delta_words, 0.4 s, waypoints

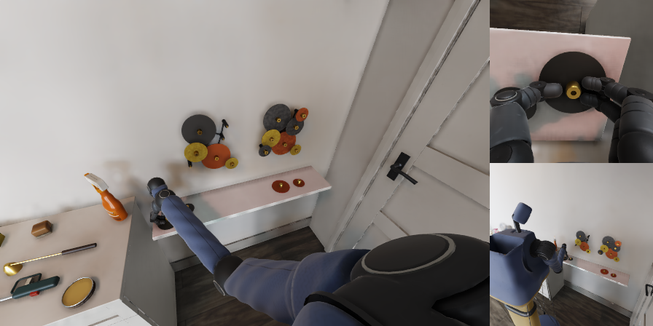R -422 880 617, -3 100 -1, -94 -3 -33, 30, tips 0 -26 158, 15 26 160, -15 26 160. Base. Head -30 38. Camera 886, 0 61 79, 100 0 0

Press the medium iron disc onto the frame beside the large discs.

R down 2 tipaway 0 close 9t500504501i500494500m500494500 B500500500
